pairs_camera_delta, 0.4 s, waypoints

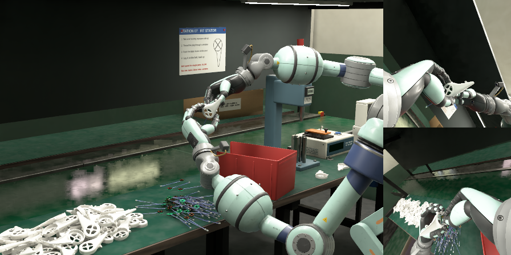R 57 -58 1593, -33 72 -61, -80 12 58, 0, tips 15 40 124, 17 53 124, 7 45 63, -10 42 57. L 44 -44 1575, 42 -54 73, 86 50 -13, 33, tips 15 -19 124, 24 -68 126, 5 -67 126, -10 -43 56. Camera 539, 0 -98 -20

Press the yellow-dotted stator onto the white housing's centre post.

R: position x=-1 y=+1 z=-2 rotation rx=+0.1 ry=+0.0 rz=+0.1 thumb thumb_x=+0 thumb_y=+5 thumb_z=-2 index index_x=+1 index_y=-4 index_z=-1 middle middle_x=+0 middle_y=+0 middle_z=+0 ring ring_x=+0 ring_y=+0 ring_z=+0 | L: position x=+0 y=+0 z=+0 grip=-15 thumb thumb_x=+2 thumb_y=-17 thumb_z=-3 index index_x=-1 index_y=+9 index_z=-2 middle middle_x=+1 middle_y=+8 middle_z=-3 ring ring_x=+0 ring_y=+0 ring_z=+0
